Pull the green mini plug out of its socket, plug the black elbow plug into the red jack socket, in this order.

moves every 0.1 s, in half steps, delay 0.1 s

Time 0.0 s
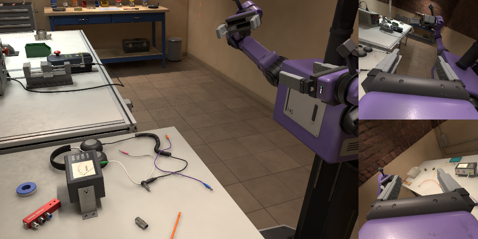C526 R543539484464507407413532537094e570569612 L575554433460507591591488540094e662600366

hold
B505500500
B518500500
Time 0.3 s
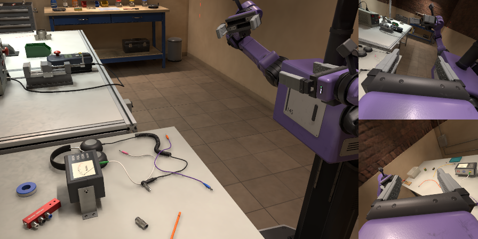C526 R543538484464507407413532537094e569569612 L575554433460507591591488540094e662600366

B534500500
B546500500
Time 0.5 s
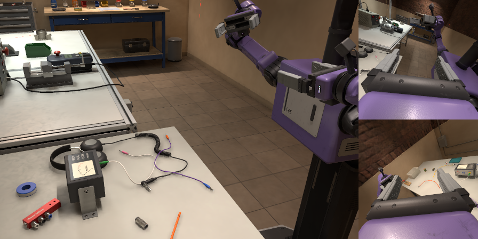C526 R538538483463507407413532537094e563569610 L570554432460507591591489541094e656601364

B551500500
B548500500
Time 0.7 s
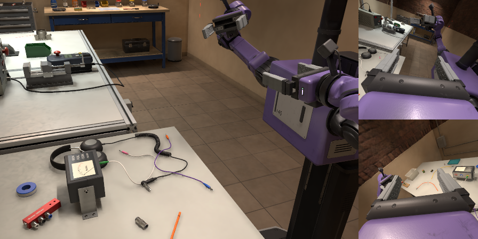C526 R525539479464508407413533537094e553569607 L558554428460507591591488541094e645600361

B537500500
B519500500
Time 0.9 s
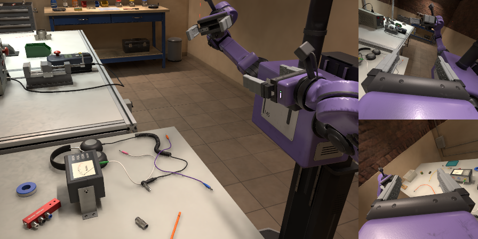C526 R516539476464508407413533537094e545569604 L549554425460507591591487540094e637600359

hold
hold
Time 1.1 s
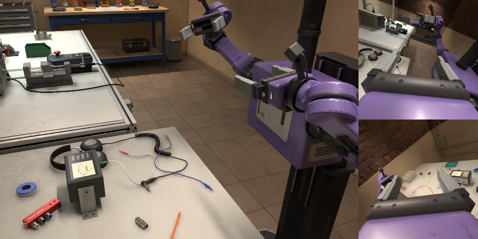C526 R516539476464508407413533537094e543569604 L548554425460507592591488540094e636600358

hold
hold
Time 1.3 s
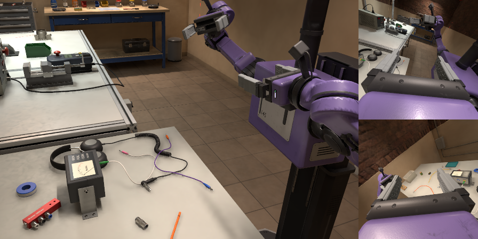C526 R518538477464507407413532537094e543569604 L550554426460507591591488540094e636600358

hold
hold
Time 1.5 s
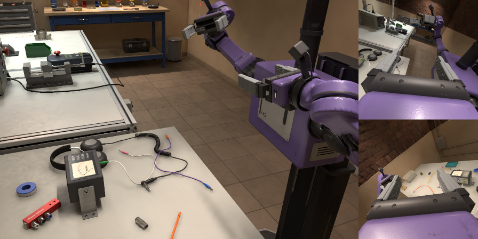C526 R516539476464507407413533537094e543569604 L549554425460507591591488540094e636600358

hold
hold
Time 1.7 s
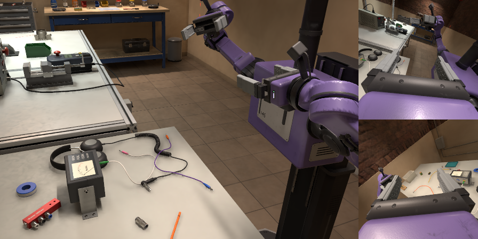C526 R517539477464507407413532537094e543569604 L549554425460507591591488540094e636600358

hold
hold
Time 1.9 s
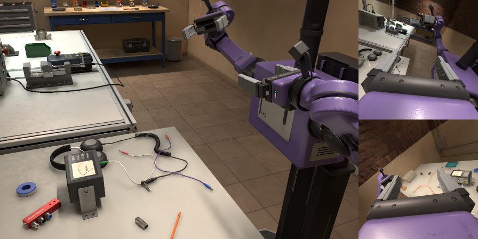C526 R517539477464507407413532537094e543569604 L549554425460507591591488540094e636600358

L474516505496492493496
L450532512493482486491
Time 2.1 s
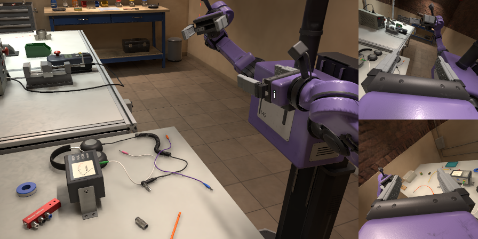C526 R517539477464507407413533537094e543569604 L548554425459508591590487541090e636600358

L424550520488472479500
L409560522486466476495
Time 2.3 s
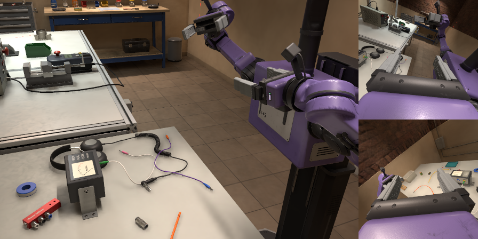C526 R517539477464507407413532537094e543569604 L543558427454513588586484548085e634598357

L400564524485464474500
L399566522484462472495
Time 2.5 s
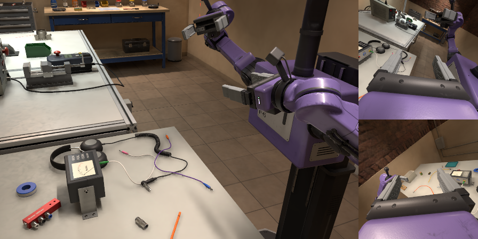C526 R517539477464507407413533537094e543569604 L534563429447520582580480557080e632594356

L399566522486462471500
L399566522484460472494
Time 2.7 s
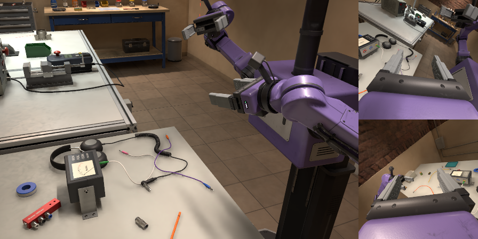C526 R517539477464507407413532537094e543569604 L526569430441528575572476566075e627588356

L399566522484460472500
L401566521484460472495
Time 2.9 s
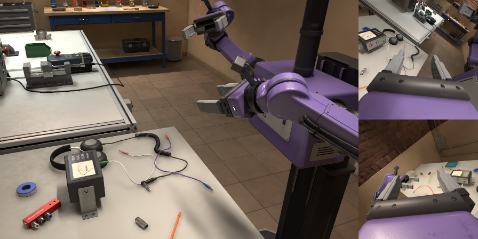C526 R517539477464507407413532537094e543569604 L518575432435537567562474574069e621582355

L404566521484460472500
L404566521484460472495
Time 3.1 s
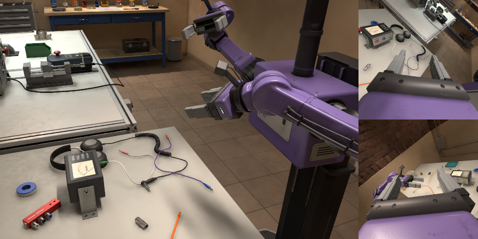C526 R517539477463507407413532537094e543569604 L509580434432545558551472581064e614575356

L405566520485462474500
L404566519485462474495
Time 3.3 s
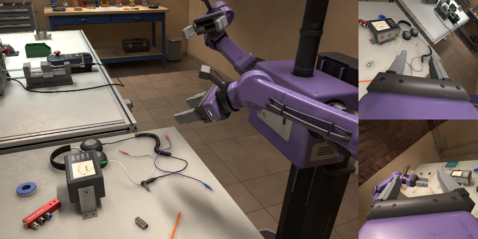C526 R517539477463507407413532537094e543569604 L501586436430553548540472587059e606567359

L404566519484462472500
L405564520484460472494
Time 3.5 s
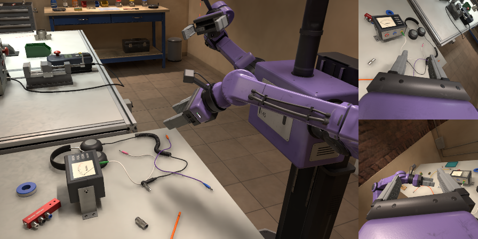C526 R517539477463507407413532537094e543569604 L494591437431560539528473592054e598559364

L405564520482460473500
L408564521482460473495
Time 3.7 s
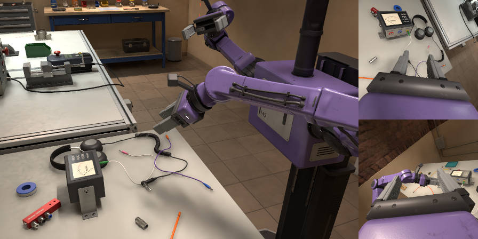C526 R517539476463507407413532537094e543569604 L486597439432568528516476596048e588553371

L410566520482460473500
L410564520484462472495
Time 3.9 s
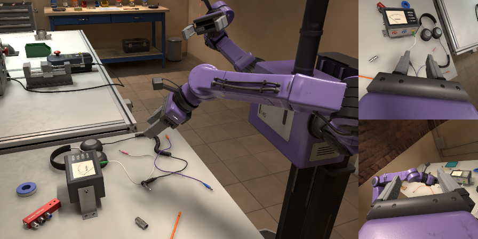C526 R517539477463507407413532537094e543569604 L478602440435574517503480598043e579549379

L410564520484462472500
L410564520484462472495
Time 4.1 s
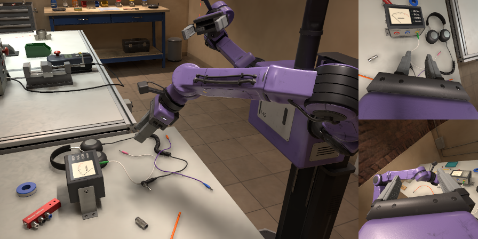C526 R517539477463507407413532537094e543569604 L470608442441580507491484598038e569548388

L411564521485462474500
L414560522485462474497
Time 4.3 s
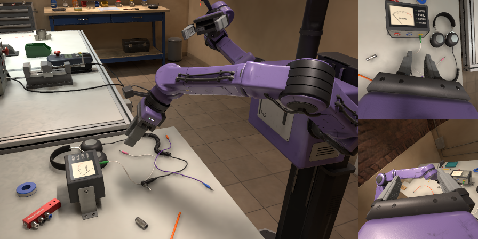C526 R517539477463507407413532537094e543569604 L463613443447585498480490597033e561550399

L427552520486468478500
L443540516489474483500
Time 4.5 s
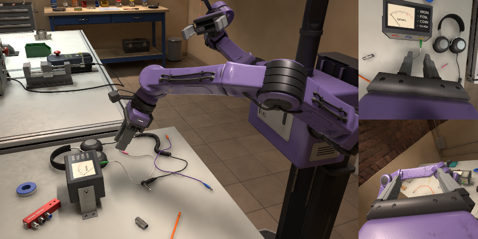C526 R517539477463507407413533537094e543569604 L456618445454588489469496595030e553555410

L466524511
hold
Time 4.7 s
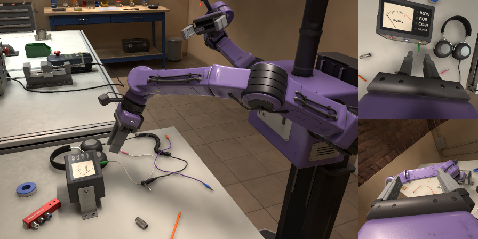C526 R516539477463507407413533537094e543569604 L452621446459590484464500593030e549559416

hold
hold
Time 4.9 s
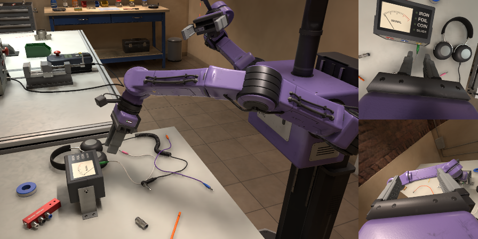C526 R517539477464507407413532537094e543569604 L452621446459590484463500593030e549560417

hold
hold
L493518497
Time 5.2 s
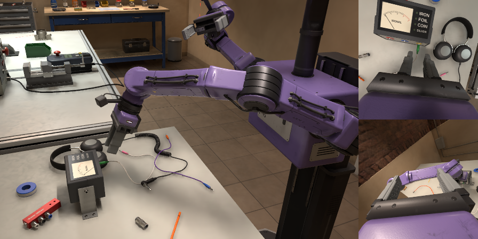C526 R517539477464507407413532537094e543569604 L452621446459590484463500593030e549560417

L487534492499500498497
L482550488
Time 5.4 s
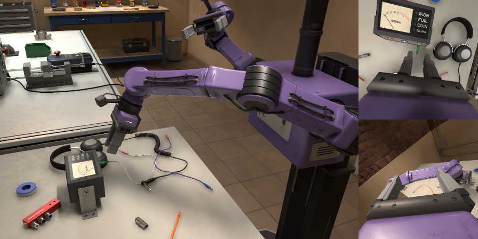C526 R517539477464507407413533537094e543569604 L451622446459590484463500593029e548561418

L479552487
L480548492
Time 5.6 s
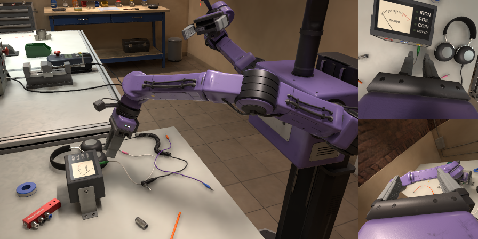C526 R517539477464507407413533537094e543569604 L450626445459590483463500593027e546565418

L481540493
L488526496
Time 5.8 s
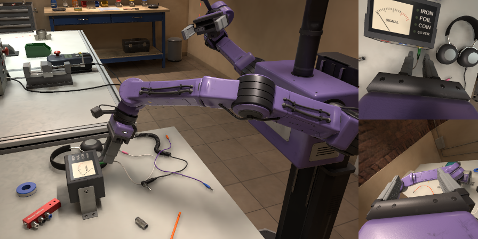C526 R517539477464507407413533537094e543569604 L448630444460590483463501593027e545567419

hold
L499504498
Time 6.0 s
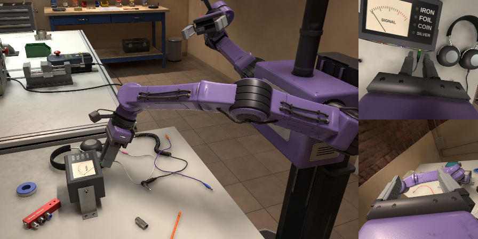C526 R517539477464507407413533537094e543569604 L447633444460590483463501593027e545569419

L500500500501500502473
L502500499
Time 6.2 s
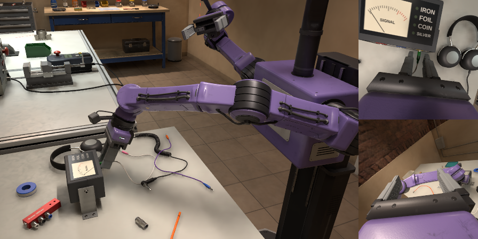C526 R517539477464507407413533537094e543569604 L447633444459590483463500593027e545569419

hold
hold
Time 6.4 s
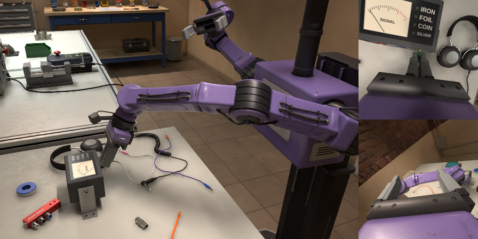C526 R517539477464507407413533537094e543569604 L447633444459590484463500593007e545569419

hold
hold
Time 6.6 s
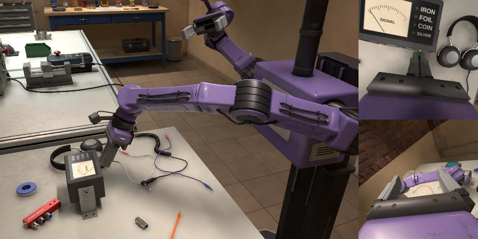C526 R517539477464507407413533537094e543569604 L447633444459590484463500593006e545568419

hold
L509500503
L519500507
L527500508
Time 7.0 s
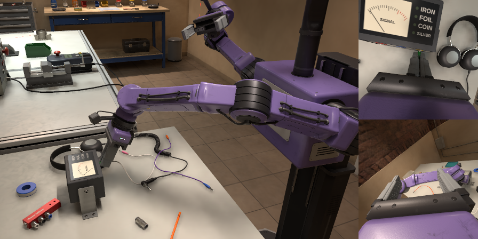C526 R516539477464507407413533537094e543569604 L447633444458589484463500593006e545568418

L532500512
L534500511
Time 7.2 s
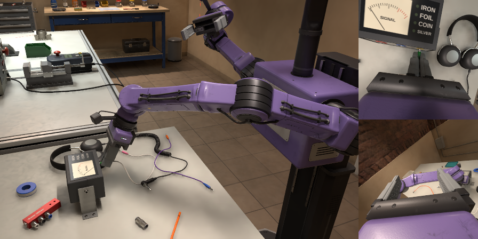C526 R516539477464507407413533537094e543569604 L449633445458589484463500593006e546566417

L527500508
L516500506
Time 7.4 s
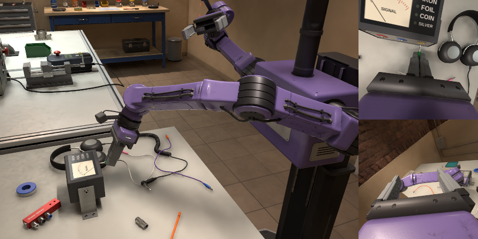C526 R517539477464507407413532537094e543569604 L452633446458590484463500593006e547564416

L508500504
hold
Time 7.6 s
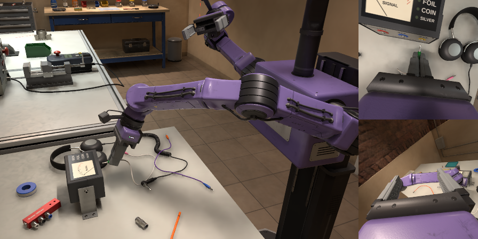C526 R517539477464507407413533537094e543569604 L453633446459590484463500593006e547564415

hold
hold
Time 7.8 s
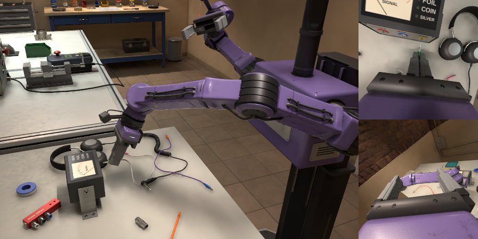C526 R517539477464507407413533537094e543569604 L453633446459590484463500593006e547564416

hold
L500506514501514497500
L503514529500528493500
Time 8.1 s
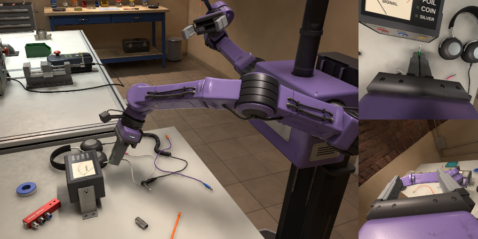C526 R517539477464507407413533537094e543569604 L453633446459590484463500593006e547564415

L505520543499540491500
L503522548501544490500
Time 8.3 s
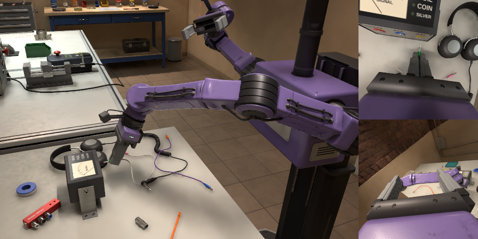C526 R517539477464507407413532537094e543569604 L453634449460591487472501596006e547565416

L503522548502546492500
L503522548502546492500
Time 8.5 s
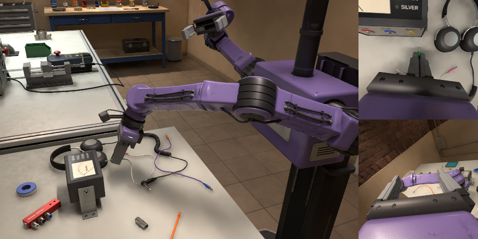C526 R517539477464507407413533537094e543569604 L454636453461592492484502599006e546567416

L506524549502546492500
L506526549502544492500
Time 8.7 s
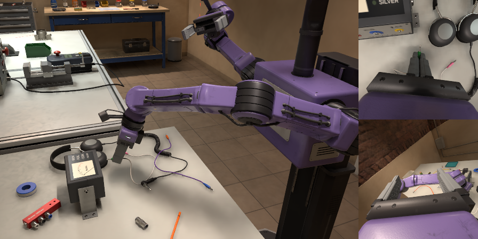C526 R517539477464507407413533537094e543569604 L454638457463593498498501600006e545569416

L505534540502538492500
L504542531501532494500
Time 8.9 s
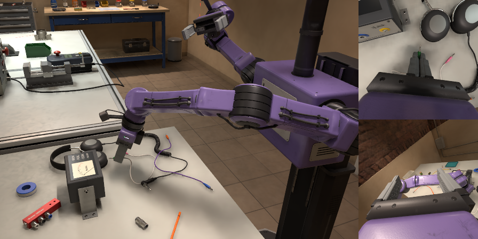C526 R517539477464507407413532537094e543569604 L454640461465594503510501599006e544572417

L503546519501520497500
L502544511501512497514
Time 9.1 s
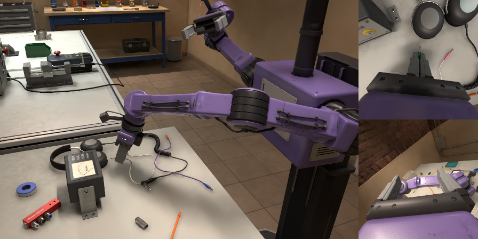C526 R517539477464507407413533537094e543569604 L455644464467594506519500598006e543575418

L501530504
hold
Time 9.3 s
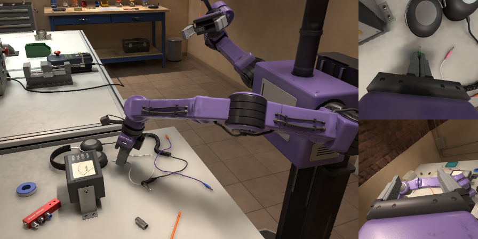C526 R517539477464507407413533537094e543569604 L455647464468594507522500597020e543577418

hold
hold
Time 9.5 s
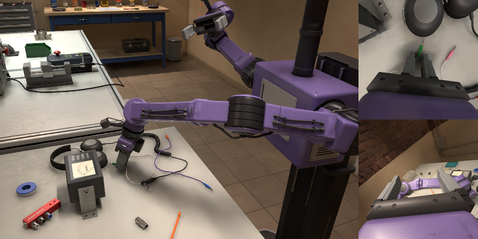C526 R517539477464507407413533537094e543569604 L455649465468595507523500597020e542577419

hold
hold
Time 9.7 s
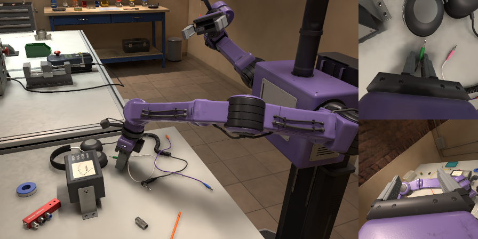C526 R517539477464507407413532537094e543569604 L455649465468595507523500597020e542577419

hold
hold
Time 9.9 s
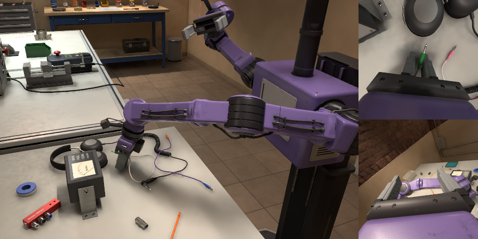C526 R517539477464507407413533537094e543569604 L455649465468595507523500597020e542577419

L503476498501494502500
L509450496499486503504
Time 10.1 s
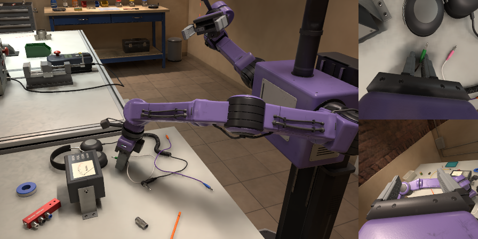C526 R517539477464507407413533537094e543569604 L455649465468595507523500597020e543577418

L516420494499478503500
L522408493498472501500
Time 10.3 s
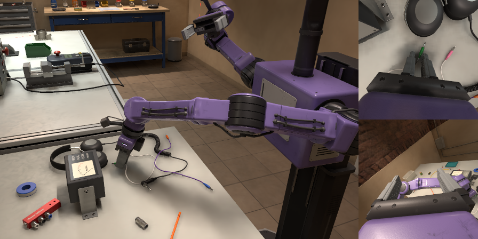C526 R517539477464507407413533537094e543569604 L455644464467594506518500598024e544573417

L533416485499466503500e527428489
L542436477499460503500e530428484
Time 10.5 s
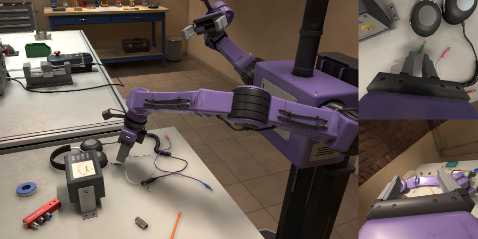C526 R517539477464507407413532537094e543569604 L457636464466594503510501599024e546567417

L554462469499456503500
L559482465499456503503
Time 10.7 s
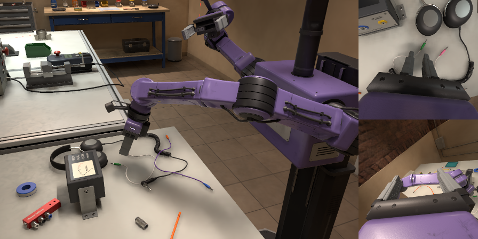C526 R517539477464507407413533537094e543569604 L461631462465594499498501600024e549561415

L564496462498456501500
L564504462498454501500
